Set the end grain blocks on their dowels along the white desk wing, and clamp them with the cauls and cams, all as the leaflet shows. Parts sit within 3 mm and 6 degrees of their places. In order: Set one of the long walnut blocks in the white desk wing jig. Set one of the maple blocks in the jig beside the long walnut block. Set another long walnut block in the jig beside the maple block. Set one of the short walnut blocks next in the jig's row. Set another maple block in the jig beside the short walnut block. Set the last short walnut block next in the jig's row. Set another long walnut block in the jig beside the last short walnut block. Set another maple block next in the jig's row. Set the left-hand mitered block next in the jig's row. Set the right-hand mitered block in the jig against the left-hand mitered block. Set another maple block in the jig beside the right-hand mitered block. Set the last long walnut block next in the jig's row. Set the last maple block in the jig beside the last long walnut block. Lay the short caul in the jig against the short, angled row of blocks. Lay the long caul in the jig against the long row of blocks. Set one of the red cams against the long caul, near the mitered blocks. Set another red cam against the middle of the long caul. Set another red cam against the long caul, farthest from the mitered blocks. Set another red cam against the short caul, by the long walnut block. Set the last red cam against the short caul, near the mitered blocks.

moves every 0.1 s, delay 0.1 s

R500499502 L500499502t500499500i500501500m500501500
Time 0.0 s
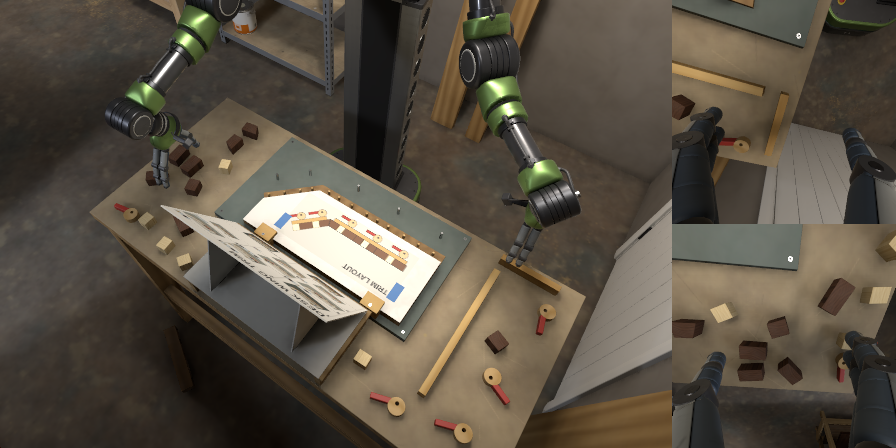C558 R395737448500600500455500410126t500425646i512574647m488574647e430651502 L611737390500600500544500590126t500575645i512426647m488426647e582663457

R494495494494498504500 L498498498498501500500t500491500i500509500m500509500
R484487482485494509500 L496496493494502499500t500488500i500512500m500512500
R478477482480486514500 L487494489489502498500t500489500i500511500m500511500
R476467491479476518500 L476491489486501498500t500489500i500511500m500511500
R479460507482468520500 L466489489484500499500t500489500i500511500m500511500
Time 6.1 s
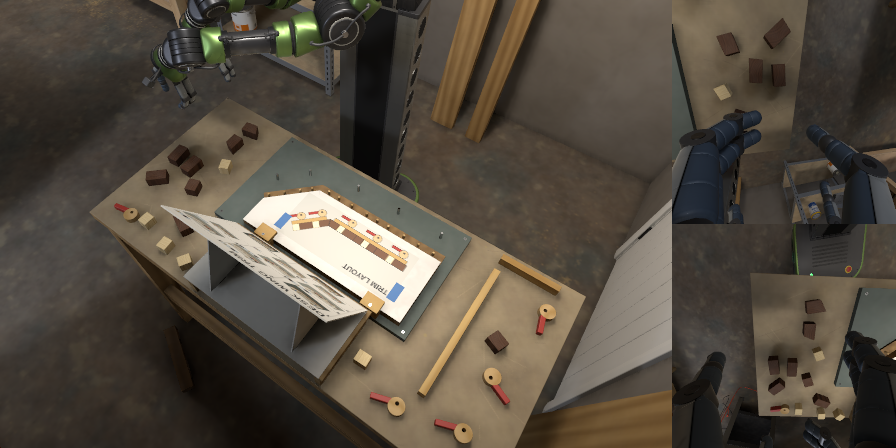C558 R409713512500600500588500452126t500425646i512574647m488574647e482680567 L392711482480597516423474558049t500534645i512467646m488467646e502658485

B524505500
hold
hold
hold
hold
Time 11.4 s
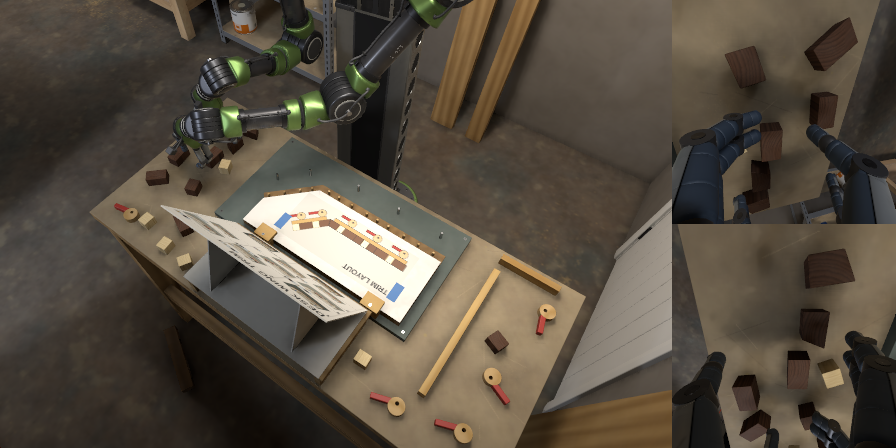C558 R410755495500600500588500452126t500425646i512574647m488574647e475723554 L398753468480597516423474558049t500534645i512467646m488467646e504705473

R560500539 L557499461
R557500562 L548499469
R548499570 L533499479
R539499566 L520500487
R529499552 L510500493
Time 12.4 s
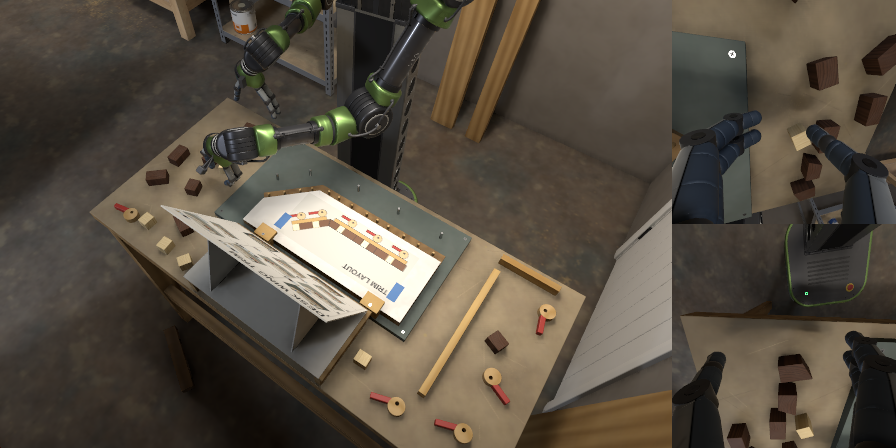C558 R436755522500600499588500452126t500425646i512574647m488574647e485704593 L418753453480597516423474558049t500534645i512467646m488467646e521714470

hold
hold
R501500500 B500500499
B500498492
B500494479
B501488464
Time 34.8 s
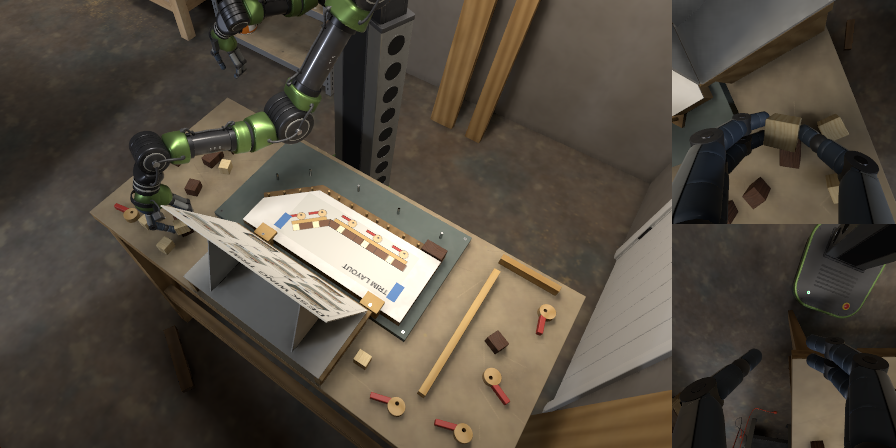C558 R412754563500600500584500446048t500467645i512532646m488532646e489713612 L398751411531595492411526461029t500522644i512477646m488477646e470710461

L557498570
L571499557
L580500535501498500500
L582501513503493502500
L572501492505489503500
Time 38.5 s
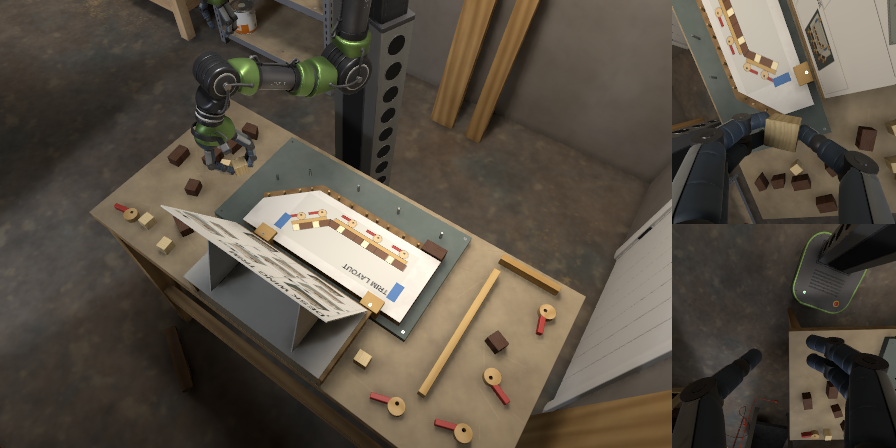C558 R412716563500600500584500446048t500467645i512532646m488532646e489674612 L441712426530595497414525456029t500522644i512477646m488477646e506686481

R501498500
hold
hold
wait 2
B500504502
B499512505
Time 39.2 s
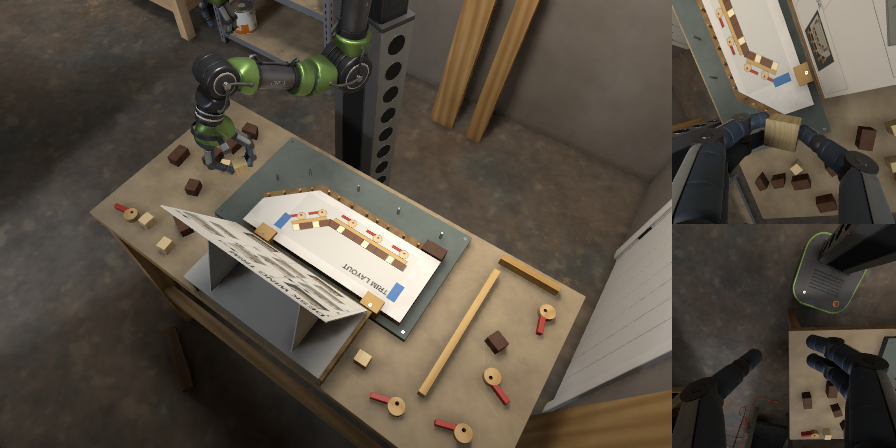C558 R412715563500600500584500446048t500467645i512532646m488532646e489674612 L441712426530595497414525456029t500522644i512477646m488477646e506686481

B498521510
B497530515
B497539519
B496547522
B495553525
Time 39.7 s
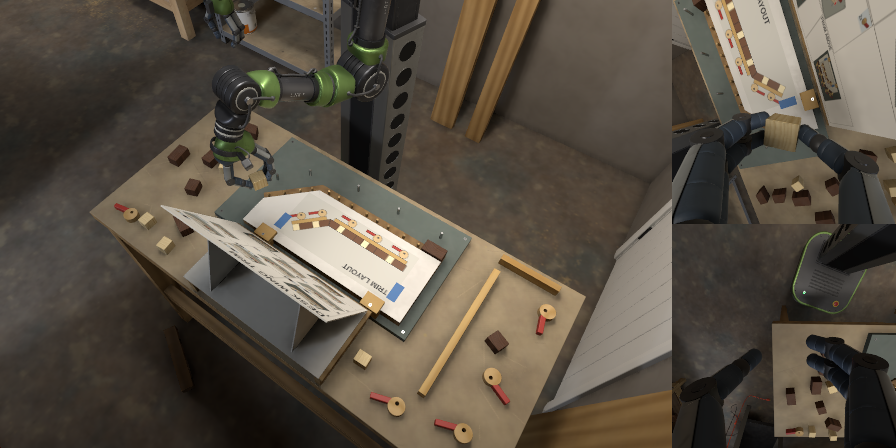C558 R420715548500600500587500451048t500467645i512532646m488532646e493674602 L456712412530595498416525452029t500522644i512477646m488477646e516686472

B494558528
B494563530
B494566532
B493568533
B493569533
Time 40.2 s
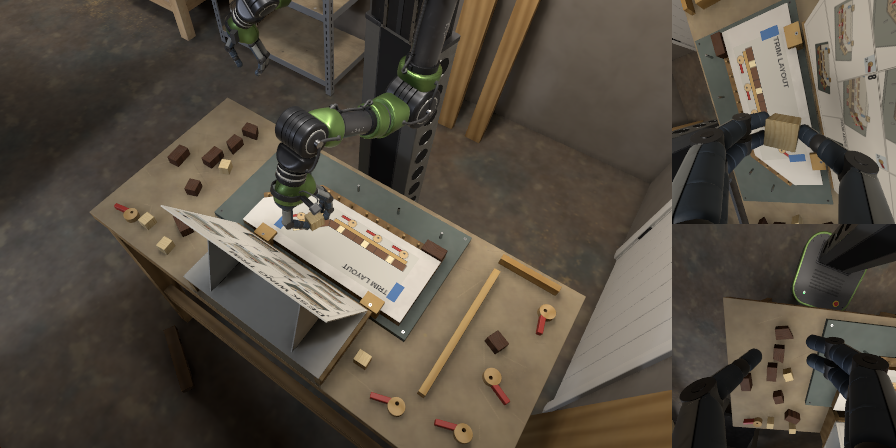C558 R441715515500600500592500460048t500467645i512532646m488532646e508674578 L491712384530595501422525443029t500522644i512477646m488477646e543686450

B493568533
B494566532
B494562530
B494558528
B495552526
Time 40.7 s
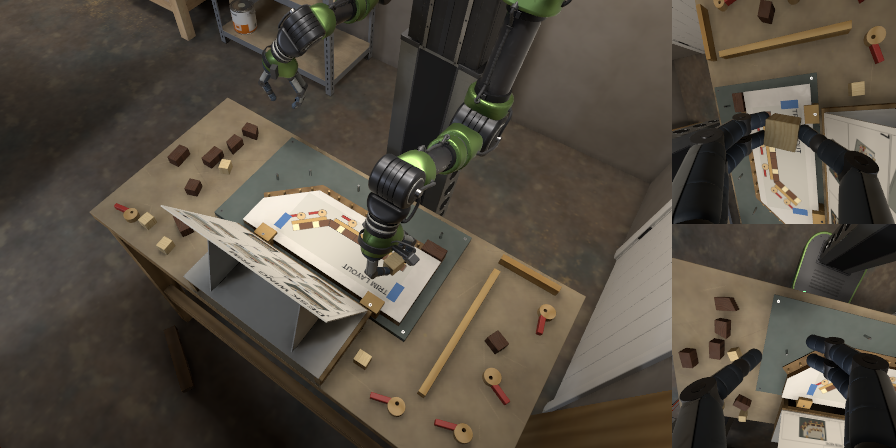C558 R468715482500600500596500471048t500467645i512532646m488532646e527674552 L532712357529596505429525435029t500522644i512477646m488477646e577686430

Lt500475490m500524491 B496546522
B497538518
B497530514
B498520510
B499511506
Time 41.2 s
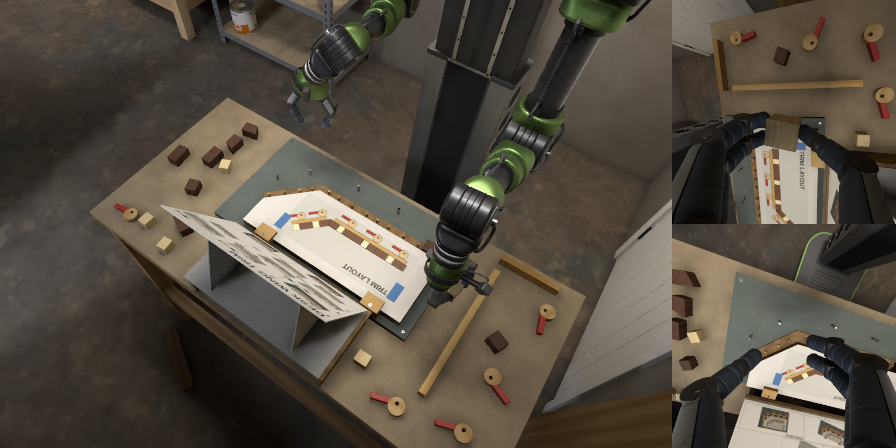C558 R485715464500600500597500477048t500467645i512532646m488532646e541674536 L559712344529596507433525430029t500523644i512477646m488477646e600686418

hold
Lt500475490i500521493m500522492
hold
hold
hold
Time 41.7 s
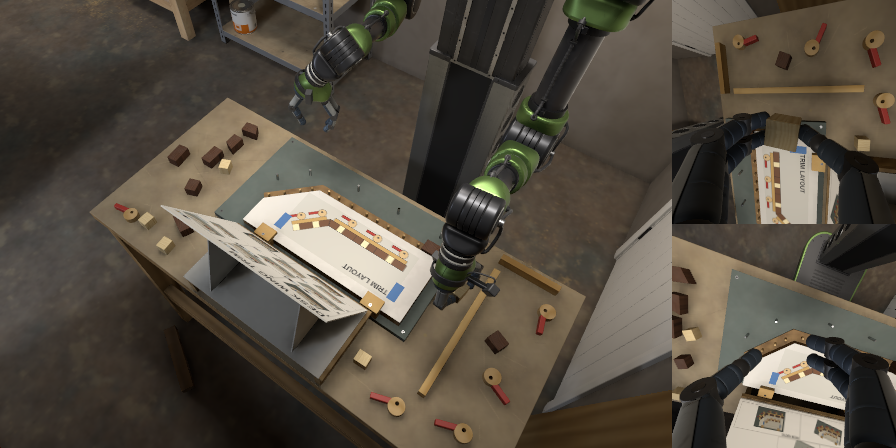C558 R486715463500600500598500478048t500467645i512532646m488532646e542674535 L560712344529595507434525429029t500523644i512477646m488477646e603686417

R502499500
Lt500476491i500520493
hold
hold
R497500497 L500499504501503501500m500521492
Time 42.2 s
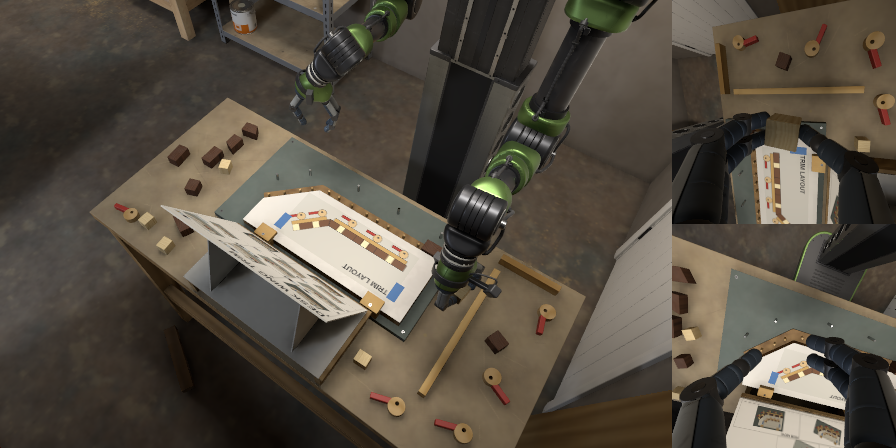C558 R486715463500600500598500478048t500467645i512532646m488532646e543674535 L560712343529595507434525429029t500523644i512477646m488477646e603686417

R492500491500501500500 L500499508502509502500
R479499476499502499500 L500499517504522506500
R465499463499503498500 L499499527507535509500t500477491i500519494
R447499454499504498500 L498500537508548512500
R433499452499505498500 L497500543509557514500
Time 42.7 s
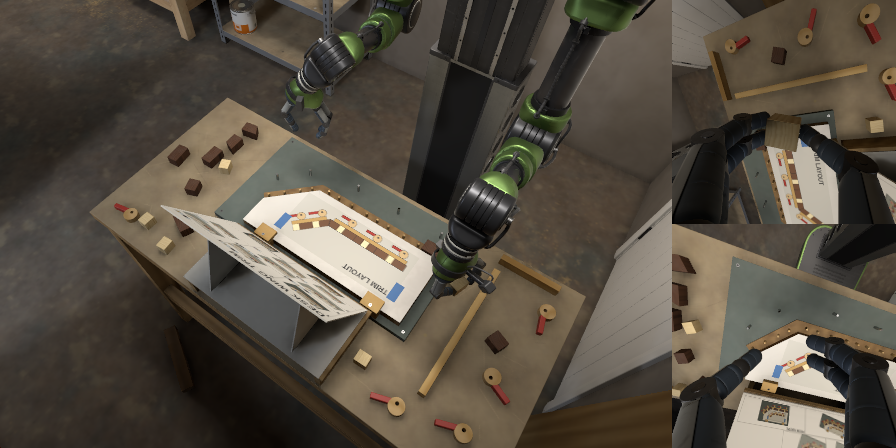C558 R480715455501600499597499476048t500467645i512532646m488532646e540678526 L560712349525597505418524448029t500523645i512477646m488477646e605686420

R421499460499505498500 L496500547507562514500
R414499471498505498500 L496499549506565514500
R409498487498505498500 L496498550504566514500
R408498501498505498500 L494498549502566514500
R408498515499506498500 L487499543496562516500
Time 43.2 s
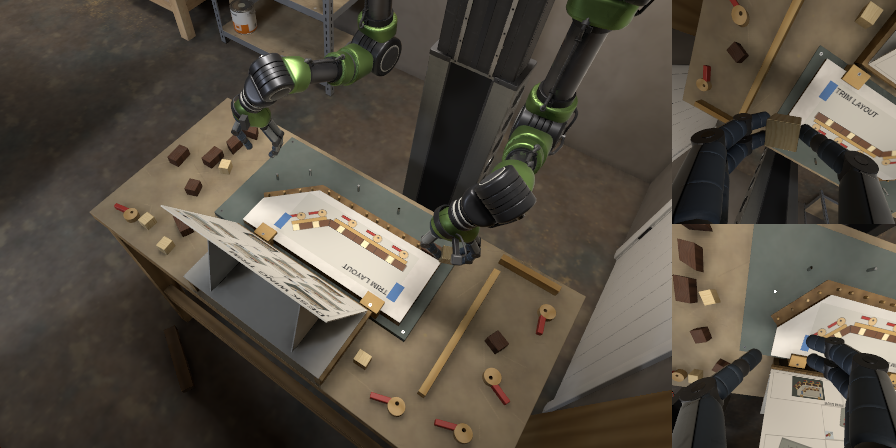C558 R449715442505600497595494470048t500467645i512532646m488532646e525686497 L558712366510600499404510527029t500523645i512477646m488477646e611686429

R410500525499506498500 L478503536490558518500
R413504535499506498500 L475516534486557517500
R416510542499505498500 L479532536484559513500
R419524549499505498500 L489552543483563508500
R422538554499505498500 L499567549484567503500
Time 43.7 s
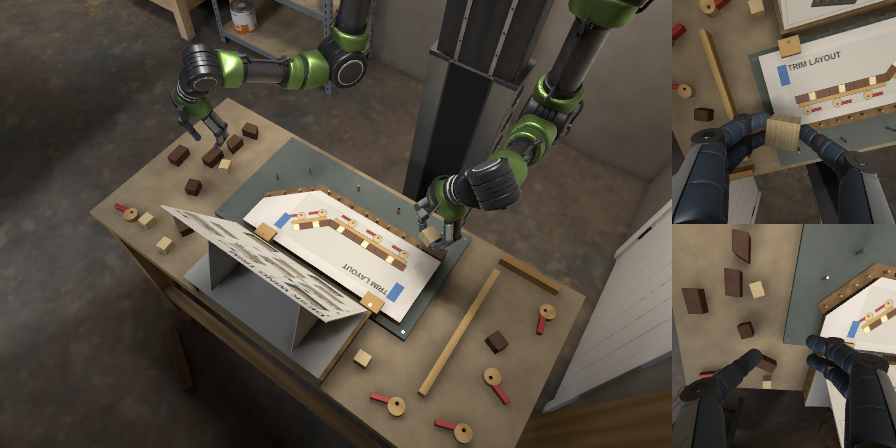C558 R415717452509599495592490463048t500467645i512532646m488532646e503684484 L550717379484598486451504587029t500523645i512477646m488477646e617685437

R426552557499505499500 L510575552485570498500
R431560558499506499500 L517576551487570495500
R439565554500506499500 L518567542489561495500
R449564548500506499500 L515553531491549496500
R463555537500505499500 L509534518494532498500
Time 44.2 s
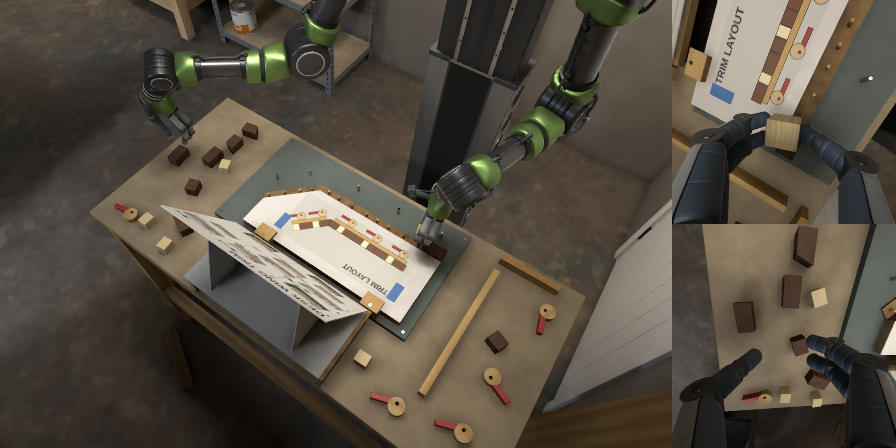C558 R387737473513599493589486457048t500467645i512532646m488532646e483678485 L553744397474596487535522591029t500523645i512477646m488478646e628683442

R475543526 L506519509496518499500
R487529516500502500500 L503508504
R494517509
R499508504 L502500501500501500500
R500503502
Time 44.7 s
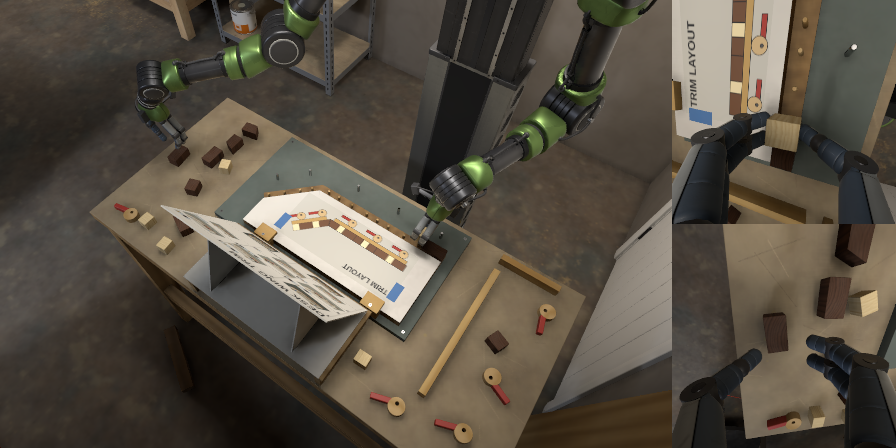C558 R378751482514599493587484453048t500467645i512532646m488532646e469671487 L554751401473595488554526580029t500523645i512477646m488478646e631683442

hold
hold
hold
L501500500
R502499500 Li500518494m500520493
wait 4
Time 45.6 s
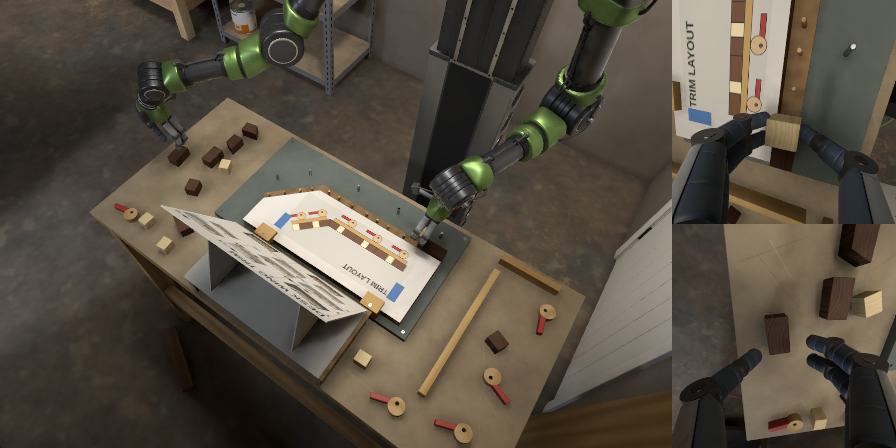C558 R378752482514599493587485453048t500467645i512532646m488532646e469670487 L554751401473595488554525580029t500523645i512477646m488477646e631683442

R502498499
L502500499
hold
hold
L501500500
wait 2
R501501501500501500500 L500501501501500500500
R501505502 L499502501502501499500
